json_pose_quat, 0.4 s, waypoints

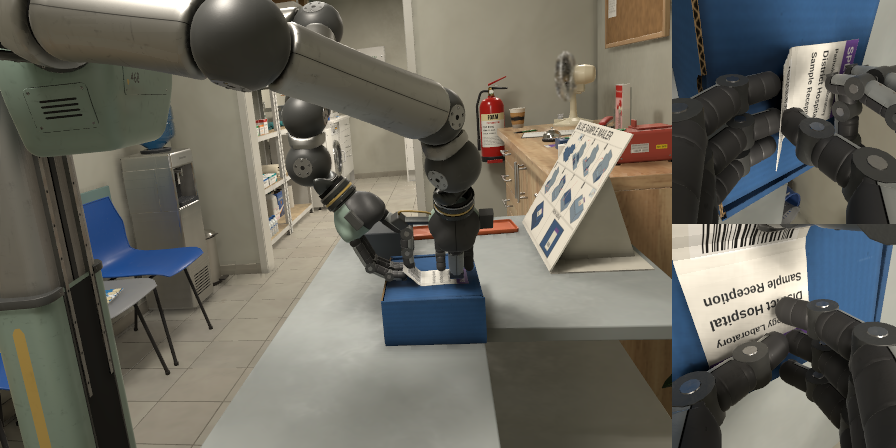R 625 -61 94, 6 58 -81, 9 81 59, 0, tips 0 -6 143, 23 4 146, 0 8 147, -23 3 146. L 542 -55 103, 62 -6 -78, 78 -8 62, 0, tips 0 6 143, 23 -11 147, 0 -7 144, -23 -11 147. Base. Camera 500 -980 393, -7 97 -22, 99 5 -10
{"right": {"position": [0.625, -0.061, 0.094], "rotation": [0.013, 0.052, 0.950, 0.307], "gripper": 0.000, "thumb": [0.000, -0.006, 0.143], "index": [0.023, 0.004, 0.146], "middle": [0.000, 0.008, 0.147], "ring": [-0.023, 0.003, 0.146]}, "left": {"position": [0.542, -0.055, 0.103], "rotation": [0.245, 0.702, 0.631, 0.222], "gripper": 0.000, "thumb": [0.000, 0.006, 0.143], "index": [0.023, -0.011, 0.147], "middle": [0.000, -0.007, 0.144], "ring": [-0.023, -0.011, 0.147]}, "base": [0.000, 0.000, 0.000]}

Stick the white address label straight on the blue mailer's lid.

{"right": {"position": [0.624, -0.060, 0.087], "rotation": [0.013, 0.053, 0.950, 0.306], "thumb": [0.000, 0.018, 0.128], "index": [0.023, -0.008, 0.139], "middle": [0.000, -0.010, 0.139], "ring": [-0.023, -0.011, 0.139]}, "left": {"thumb": [0.000, -0.004, 0.139], "middle": [0.000, 0.009, 0.135]}}
